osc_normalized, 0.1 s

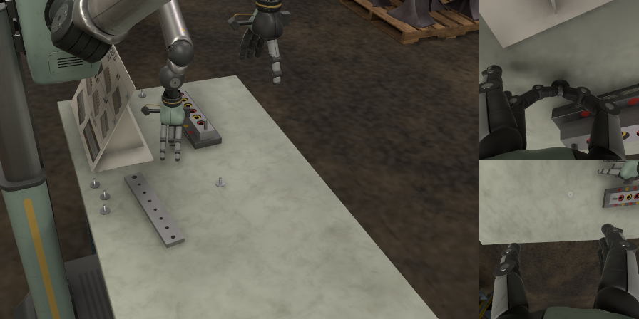R 487 -275 416, 0 0 -100, 0 100 0, 126, tips 0 -75 145, 23 74 147, 0 74 147, -23 74 147. L 348 24 20, 0 -1 -100, 44 90 -1, 3, tips 0 13 129, 23 -91 138, 0 -8 130, -23 -88 141. Base. Camera -77 -1306 1008, 36 71 -60, 91 -41 6

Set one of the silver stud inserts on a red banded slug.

[0.000, -0.002, 0.000, 0.000, 0.000, 0.000, -1.00, 0.000, 0.000, 0.000, 0.000, 0.000, 0.000, 0.000, 0.000, 0.000, 0.000, 0.000, 0.000, 0.036, 0.086, 0.072, -0.004, 0.003, -0.065, 1.00, 0.000, 0.000, 0.000, 0.000, 0.008, 0.001, 0.000, 0.000, 0.000, 0.000, 0.000, 0.000, 0.000, 0.000, 0.000]
